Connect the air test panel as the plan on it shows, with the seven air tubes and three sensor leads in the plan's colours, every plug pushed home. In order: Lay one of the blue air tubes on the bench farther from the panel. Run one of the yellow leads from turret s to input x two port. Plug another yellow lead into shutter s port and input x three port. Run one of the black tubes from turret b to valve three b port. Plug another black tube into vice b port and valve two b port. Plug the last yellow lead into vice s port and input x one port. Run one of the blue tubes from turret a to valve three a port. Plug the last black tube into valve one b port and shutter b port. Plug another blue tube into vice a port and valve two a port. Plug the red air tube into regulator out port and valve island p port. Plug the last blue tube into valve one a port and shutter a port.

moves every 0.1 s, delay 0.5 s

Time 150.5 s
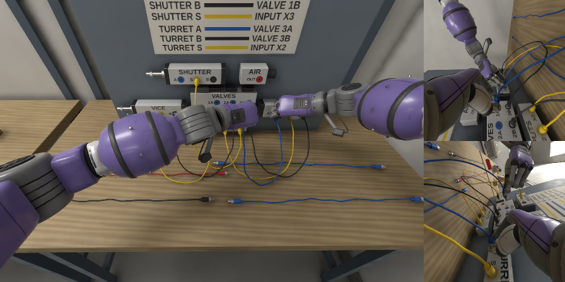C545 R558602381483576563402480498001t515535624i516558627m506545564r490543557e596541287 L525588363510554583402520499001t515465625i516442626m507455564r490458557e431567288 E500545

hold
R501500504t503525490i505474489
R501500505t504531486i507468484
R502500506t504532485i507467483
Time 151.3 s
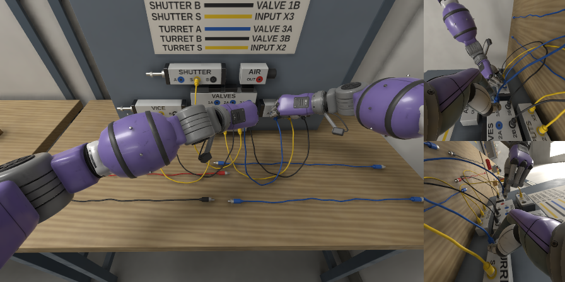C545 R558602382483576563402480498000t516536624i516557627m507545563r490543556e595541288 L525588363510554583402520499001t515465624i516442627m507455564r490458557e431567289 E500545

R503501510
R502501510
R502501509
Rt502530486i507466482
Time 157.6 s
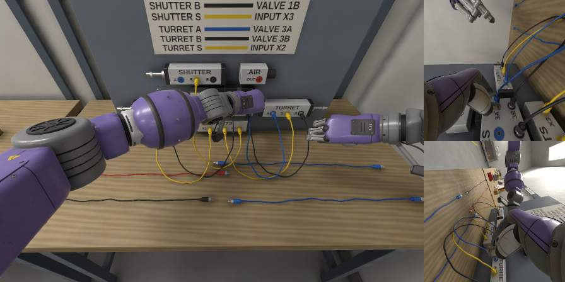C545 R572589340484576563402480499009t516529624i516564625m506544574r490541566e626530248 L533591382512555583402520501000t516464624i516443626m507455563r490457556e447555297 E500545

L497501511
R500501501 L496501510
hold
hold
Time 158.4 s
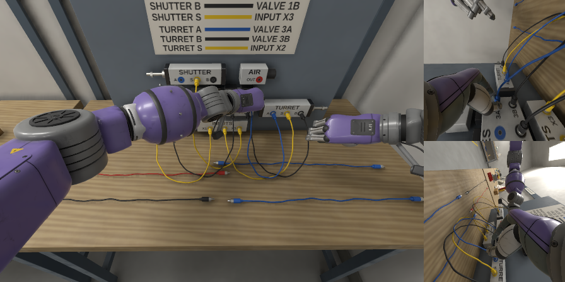C545 R572589340484576563402480499009t516529624i516564625m506544574r490541566e626530249 L534590384513555583402520502000t519464624i516443626m507455563r490457556e449553299 E500545

R499501502 L497502507t500484494i503517493
R496501501500502500500 L497502503t499500500i500501500
R493503500500504499500 L497502501t500501500i500499500
R491503499500505499500 Lt500502500i500499500
R489503497500505498500 L498499497t500502500i500499499
R488503496500506498500 L498495490500499500500t500503500i500499499
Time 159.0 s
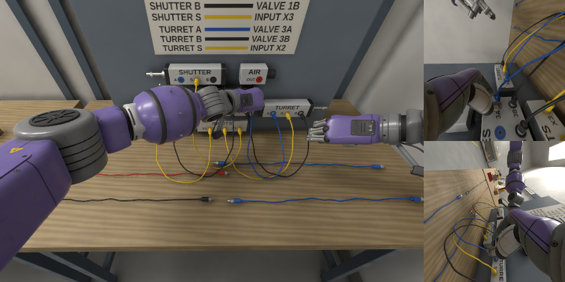C545 R572589340484576563402480499009t516529624i516564625m506544574r490541566e625529249 L534590384513555583402520502000t519464624i516443626m507455563r490457556e449553299 E500545

R487502496501506499500 L497491482500498500500t498505500i499496499m500502503r500502503
R485503496502507499500 L497488475500497501500t497504500i499496499m500503505r500501505
R486504496502507499500 L497489473500496501500t497502500i499497500m500501507r500501505
R489503497502506500500 L497492475499496500500r500501505
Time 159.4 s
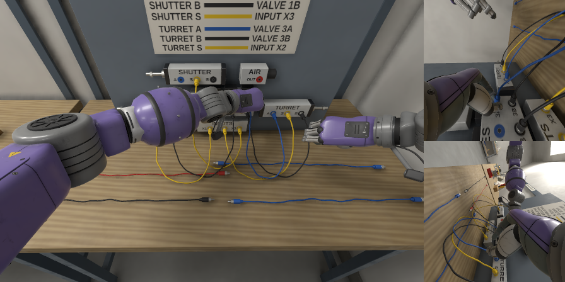C545 R569590339488576564402481505009t515529624i516564625m506544574r490541566e625528248 L533591383512554583402520501003t519466624i515439627m507455563r490457556e448554298 E500545

R489501497503505502500 L497495476499496500500t499500500i500501500m500500503r500501504
R488502497503505501500 L497495475500496501500m499500502r500501504
R486504495503507500500e499502506 L496495466500494501500m499500502
R483505494504510499500e499512506 L494494455499491501500m500500502e495511493
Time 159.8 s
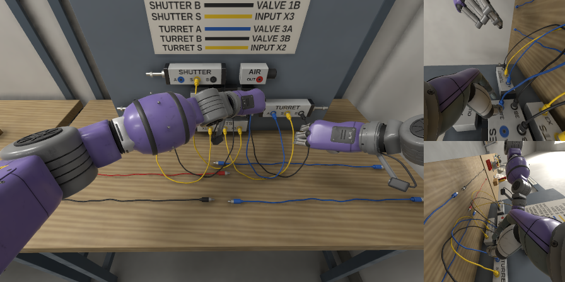C545 R564591338495576565402483513009t515529624i516564625m506544574r490541566e625525249 L532587376510555583402519498008t517470624i515436625m507457566r490458559e442559295 E500545

R481507493505511499500e498516509 L492494449499490501500m500500502e496522486
R480506493507511500500e495516514 L489494448499489501500m500499502e498524485
R478506494507511500500e492517519 L478499455499488501500
R478505494507511500500 L467501463499488502500
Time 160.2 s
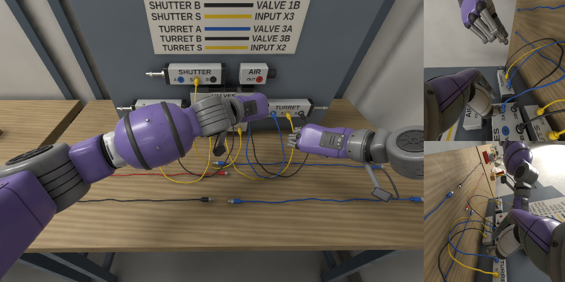C545 R559592337501572569404481521009t515529624i516564625m506544574r490541566e624523251 L530584364503555583402519492009t516471624i515435625m506458571r490459565e438565292 E500545

R478505494507511499500 L457505476498488502500
R478505494507511499500 L451507487498489501500
R478506494507512498500 L447509492499489502500
R479506495507512498500e473527531 L448509494499489502500e464497480
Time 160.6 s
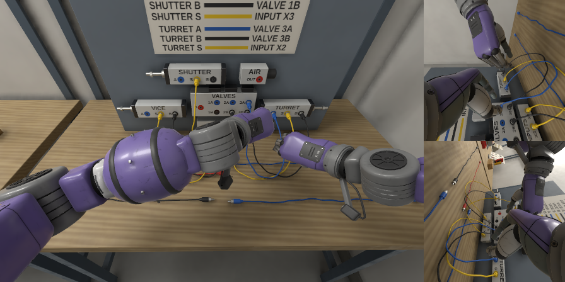C545 R551595334513567573408480535009t515529624i516564625m506544574r490541566e623528255 L525582343491556582404518477009t515471624i515435625m506457573r490460566e435573286 E500545

R479506495507512497500e471534528 L448509495499490502500
R479507494507512497500 L448509495499490501500
R478506494507512497500 L447510495499489501500
R478505495506512497500 L448508495499489501500
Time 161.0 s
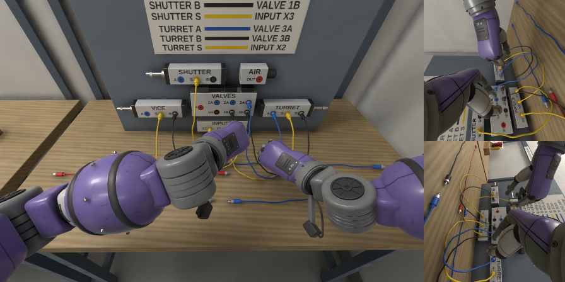C545 R542597331526560576415477547009t515529624i516564625m506544574r490541566e616535267 L506584333477558578409516461009t515471624i515435625m506457574r490460566e426578279 E500545

R478506495504512496500 L448509495498490502500e467484473
R479506495502512496500 L449508495499490502500e468480473
R479505495501512496500 L447509495499490501500
R478505495501512497500 L447509495499490501500
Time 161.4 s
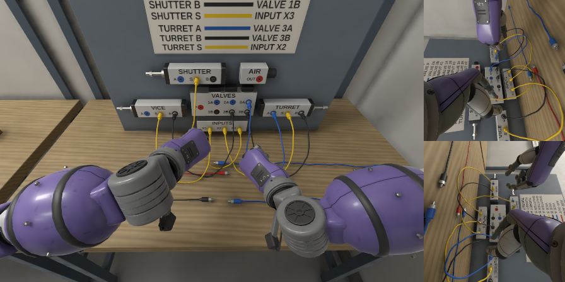C545 R535599329539552576422475557009t515529624i516564625m506544574r490541566e604547279 L486587331466558574415514450009t515471624i515435625m506457574r490460566e410576269 E500545

R477505495501512497500e461527503 L449508495499490501500
R477505495501511497500e469550483 L449508495499489501500
R479506495501512497500e472563467 L448509495499489501500
R482506495501512496500e469557463 L447509495499490502500
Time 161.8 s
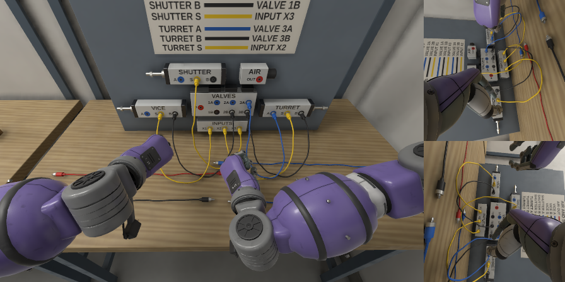C545 R525601327556545569433475570009t515529624i516564625m506544574r490541566e587558288 L461591328453558566424511436009t515471624i515435625m506457574r490460566e396570258 E500545

R481505496500511496500e464542467 L448508495499490502500
R479505497500511497500e461532471 L448508496499490501500
R479505497499511498500e459524475 L449508496499490501500
R480505496497511500500e460517478 L448508495499490501500
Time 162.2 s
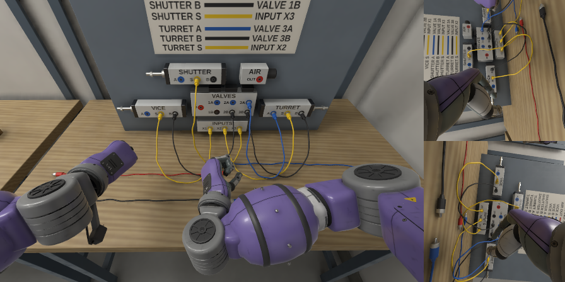C545 R516603324569542559445477580009t515529624i516564625m506544574r490541566e571572288 L438595325443559557434510425009t515471624i515435625m506457574r490460566e386560245 E500545

R481506496495510501500e462511480 L447509495499490501500
R482507497494510502500e464507482 L447509495499490501500
R485510497493509503500e469503486 L448509495498490501500
R488512498493509505500e474501489 L448508495499490501500
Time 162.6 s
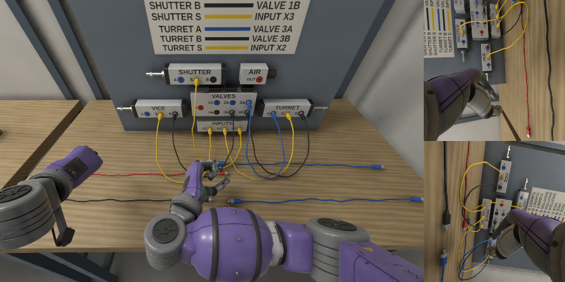C545 R508606322580539545460480589009t515529624i516564625m506544574r490541566e556592274 L416598323434558548446507416009t515471624i515435625m506457574r490460566e379548236 E500545

R491514499494508505500 L448510496499489501500
R493516499495507504500 L452515496499489501500
R495517500496506504500 L461522497499488501500
R497517501496505504500e492496502 L473528498499488501500
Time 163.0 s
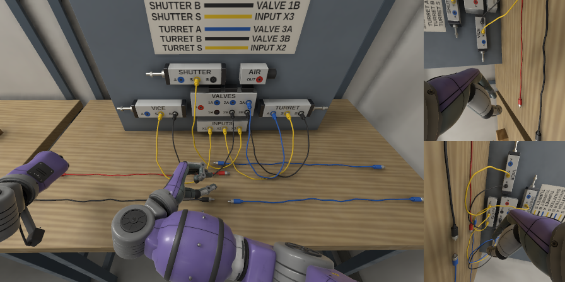C545 R501608319585544529475487596009t515529624i516564625m506544574r490541566e539597265 L393602320427558537458505409009t515471624i515435625m506457574r490460566e377538230 E500545

R499516501497504503500e496496504 L485531500499488502500
R499513501498504503500e497497504 L495530501499490502500
R500511500498503502500e498498503 L500525500499492501500
R500509500498502502500e500498503 L500519500499494501500
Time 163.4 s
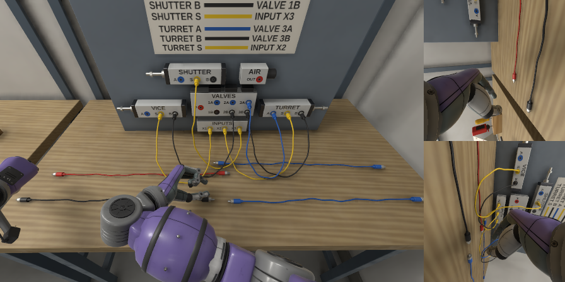C545 R497615318585551514487494599009t515529624i516564625m506544574r490541566e529597261 L372607318422557524473503404009t515471624i515435625m506457574r490460566e377535228 E500545

L501511501
R500502500 L501504501500499500500
L500500500
hold
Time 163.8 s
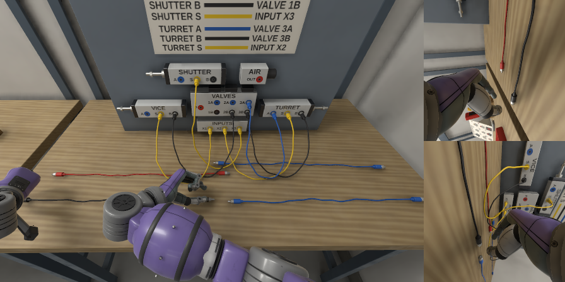C545 R496621318583555507494498600009t515529624i516564625m506544574r490541566e527595262 L366620317418556510489502401009t515471624i515435625m506457574r490460566e378546232 E500545

hold
R501505501 L500504500
R501510501e502499502 L500509501
R501513500e502499503 L500513501
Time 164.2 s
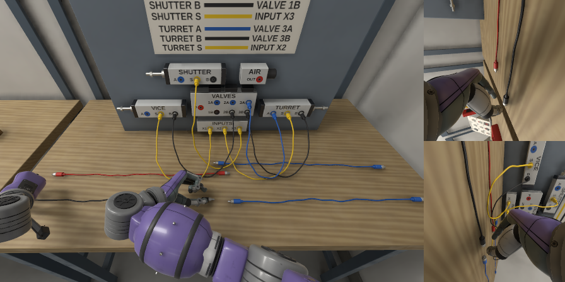C545 R496623318583556505495499600009t515529624i516564625m506544574r490541566e527595263 L366624317417556506493501400009t515471624i515435625m506457574r490460566e380551234 E500545

R501512500e501499503 L500513501
R501511500e501499502 L500511500
R500508500e500498503 L501508500
hold
R500502500 L500502500
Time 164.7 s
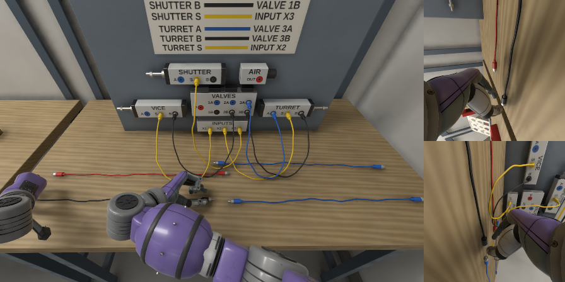C545 R497626318583556505495499600009t515529624i516564625m506544574r490541566e527595263 L366625318417556506493501400009t515471624i515435625m506457574r490460566e380552235 E500545

hold
R500501500
Rt501502500i500498500 Lt501498500i500502500
Rt501505500i500496500 Lt501495500i500505500
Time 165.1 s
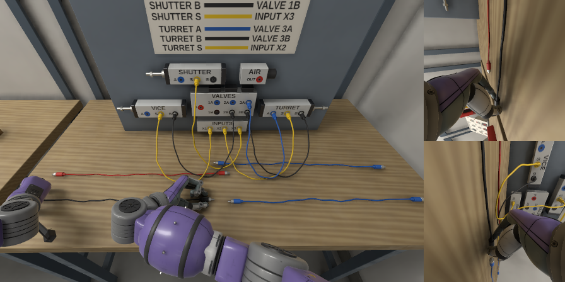C545 R497630318583556505495499600009t515530624i516564625m506544574r490541566e527594264 L366630318417556506493501400009t515471624i515435625m506457574r490460566e381556236 E500545

Ri500495500 Li501505500
Rt501506500i501494500 Lt501495500i501506500
R500501500t501505500i501493500 Lt501496500i501507500
Rt501505500i501493500 Lt501496500i501507499
Rt501502499i501495498 Lt501499500i501506499
Rt501508497i502490496m500500499r500500499 Lt501494498i502509497r500500499
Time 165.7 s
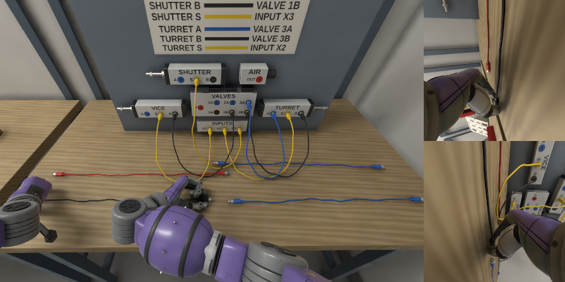C545 R497630319583556505495499600006t514532625i515563626m506544574r490541566e527594264 L366630318417556506493501400006t514468624i515437626m506457574r490460566e381556236 E500545

Rt502514495i503484494m501500497r500500497 Lt501489496i502514495m500500497r500500497
Rt502516495i503483494 Lt502484494i503518493
Ri503483494m500500497r500500497 Lt502485495m500500497r500500497
Rt502514495m500500497r500500497 Lm500500497r500500497
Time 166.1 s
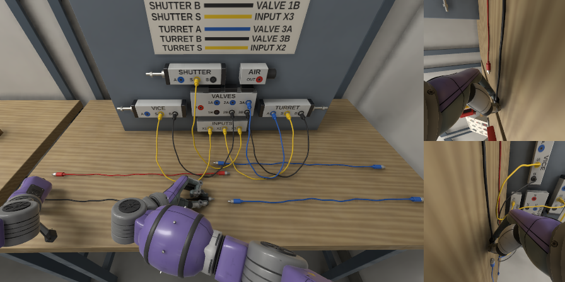C545 R497630319583556505495499600002t514535625i515560627m506544574r490541566e527594264 L366630318417556507493502400002t515465625i515440627m506457574r490460566e381556236 E500545

Rm500500497 Lm500500497
Rm500500497r500501497 Lm500500497r500500497
hold
R500500499m500500497r500501497 L500501499m500500497r500499497
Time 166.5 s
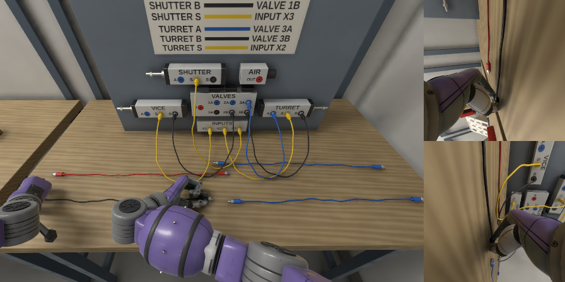C545 R497630319583556505495499600000t515537624i516560626m507544572r490541563e527594264 L366630318417556507493502400000t515464624i516441626m506457571r490460563e381556236 E500545

R500494499500499500500e504499504 L501495499499502499500
R499486499500497500500e507500504 L501487499500503499500
R498477500500495501500t501510497i502488496m500500497r500501498e506503499 L501476499501504500500t501490497i502512496m500500497r500499498
R498472499500494501500t501506498i501492497e505506494 L503471499500506500500t501494498i501508498
R499466500501492501500r500501500e507505495 L506465500500508499500t501493498m500499499r500499499
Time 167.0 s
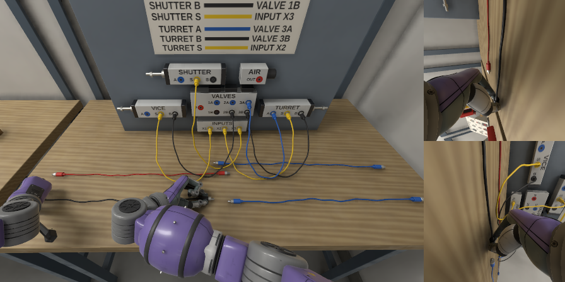C545 R497630319583556505495499600000t515537624i516560626m506544568r490542559e527594264 L366630318417556507493502400000t515464624i516441626m506456568r490459559e381556236 E500545

R501465502501491500500t501508497i501490497e510503500 L510462502501510499500r500500501
R504466507502488500500t501511497i502489497e519497512 L520461507501512499500t501491497
R508472512502486501500t501513496i502488496e528492522 L531466511501513498500t501490497i502510496
R511475515501485501500t501508498i501493498r500500499e531493519 L537466515502514498500t501492498i501509497m500500499r500499499
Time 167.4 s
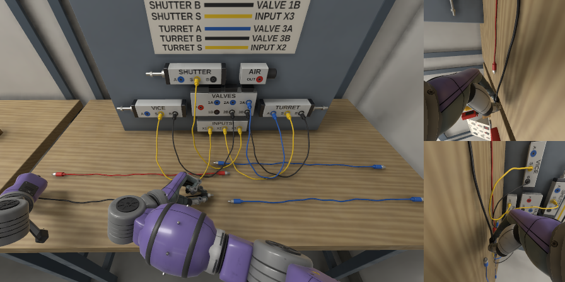C545 R496623318582557510489499599001t515536624i516559626m507545565r490542556e529594265 L367623318418556511488502401001t515464624i516442626m507456564r490458557e380551234 E500545

R512477516501485501500i501492498r500499500e529497510 L539468516502515498500i501508497m499500500r500499500
R512478516501485502500t501510497i501490497 L540468515501516498500i501508498
R512480515502485502500t501511497i502488496 L541470514501516499500t501491497m500500501r500501501
R512482514502484501500t501513496i502487495r500501500 L543471513502516499500t501492498
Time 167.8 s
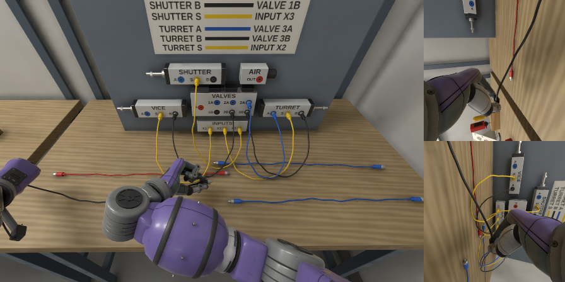C545 R497609321579557523474496596001t515535624i516559626m507544563r490543557e534595266 L374608320422557524473503404001t515465624i516441626m507455564r490458557e377539229 E500545

R511485511501484501500t502514495i503485495 L545474511502515498500
R510488510501484502500t502516494i503485494r500501499 L546476510501515498500
R510492508502484502500m500501499 L547479508501516498500
R509495507502484502500t502515495i502484494 L549481507502516498500
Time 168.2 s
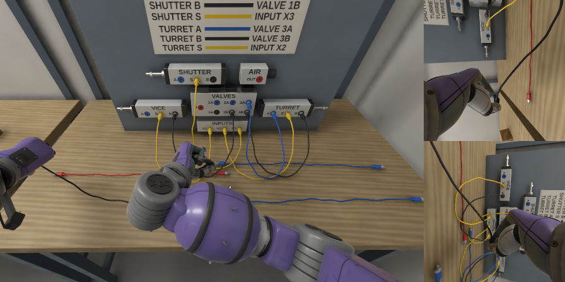C545 R501601327571558539456494589001t515536624i516559626m507544563r490542556e547593271 L388596326429559539455506411001t515465624i516442626m506455564r490457557e377534228 E500545

R509496506502485501500t502513496i501487495 L549483505502515498500
R509497506501485502500t502511497i501488496 L549483505502515498500
R508498506501484502500t502510497i501490497e537487496 L550483505501515498500
R508498506502484502500t502509497i501491497 L551483506501516498500e507516524
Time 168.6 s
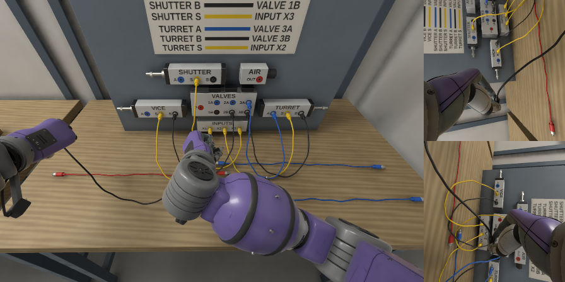C545 R505593333557559558434491574000t515536624i517558626m507544563r490543556e560591273 L410583332443559557434509425001t515465625i516441626m506455564r490458557e377535230 E500545

R508498508502484502500t502511497i502490497 L550484507502516498500
R507500512501484502500t502512496i502488496 L548486511502516498500
R504502517501484502500t502514495i502486495 L546489516501516498500
R501507525501483502500t502515495i502485495 L543492525502516498500t501491497
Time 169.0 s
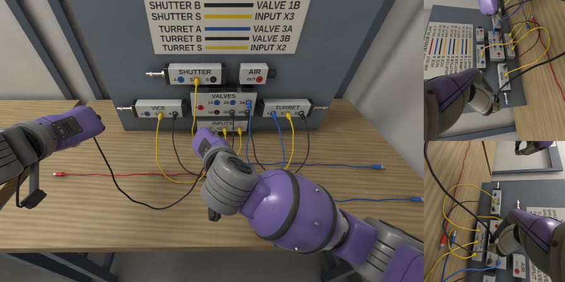C545 R508592336541559570419488557001t515536624i516558626m507545562r490543556e575589271 L432576335459558570419513442001t515465625i516441626m506455564r490458557e378541235 E500545

R498511532501483502500t502515495i503484494 L541495532502516498500
R495514539502484502500i503484494 L535498536502515498500t502490497i502510497
R494516543502484502500 L529500537501515498500t501489497i502512496m500500499r500499499
R496515542501486501500 L518501530501513499500t501487496i502514495
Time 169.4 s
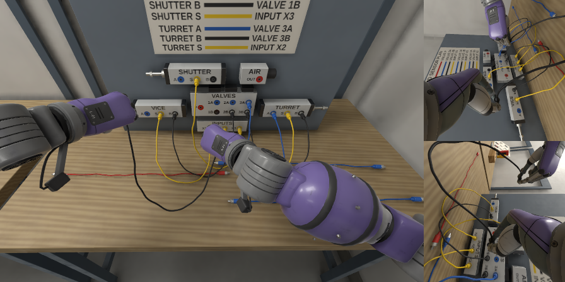C545 R510591341522558579408485537001t515536624i516559626m507545562r490543556e589582270 L453569339477558578409515462001t515465625i516441626m506455564r490458557e382548247 E500545

R498512539501489501500 L508501523501510499500t502486495i502515494
R499509533501493501500 L501501514501507499500t502484494i503516494m500500499
R500506529500496501500 L499500509501504499500t502488496i502511496r500500499e501491504
R501503523500498500500 L499500504t501493498i501507498
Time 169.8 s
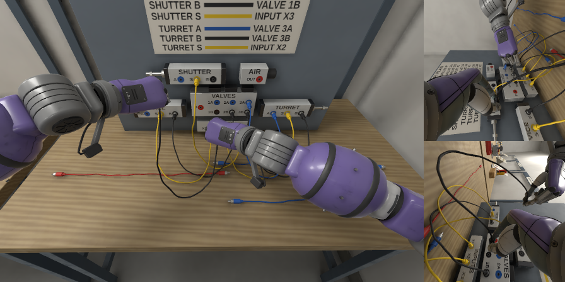C545 R508596355501556583403482514001t515536624i517558626m507545562r490543555e594575272 L471567353497556583403518484001t515464624i516441626m506455564r490458557e391553262 E500545

R501501517 L499500501500501500500m500500501r499500500
R500501510t502511497i501489497 Lr500500501
Rt501507498i500493498
Rm500499501r500499501
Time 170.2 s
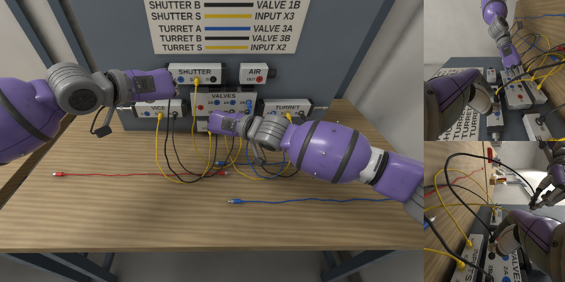C545 R507601370489555583402480500001t515536624i517558626m507545562r490543555e591564282 L475567362509555583402519498001t515464624i516442626m506455563r490457556e395550270 E500545

Rm500499502
hold
hold
hold
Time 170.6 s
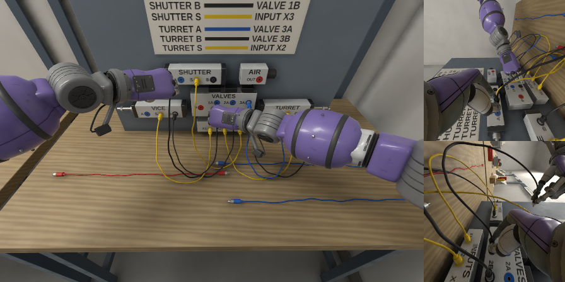C545 R507601377488555583402480499001t515536624i516559626m507545562r490543555e587558288 L474568362510555583402520499001t515465624i516441626m506455564r490457556e395549270 E500545

hold
R500501502500499500500
R501501505500498500500
R501500507500498500500
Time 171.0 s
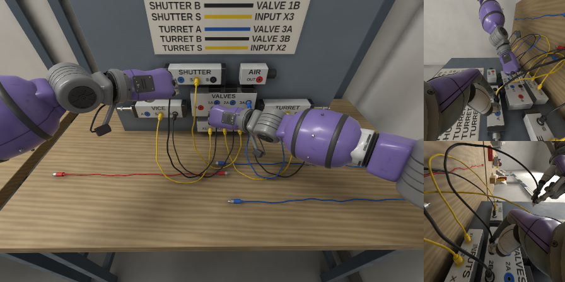C545 R507601377488555583402480499001t515536624i516559626m507544564r490542556e587557288 L474568362510555583402520499001t515465624i516441626m506455564r490457557e395549270 E500545

R501500506
R500500504
R500501503
R500500503
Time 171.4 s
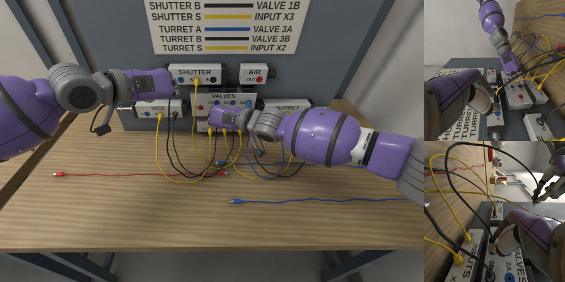C545 R507601377487555583402480498001t515536624i516559626m507544564r490542556e587557289 L474568362510555583402520499001t515465624i516441626m506455564r490457557e395549270 E500545

hold
Rt501508497i501491497r500500501
Rt501510497i502490497
Rt501511496i502488496m500501499r500501500
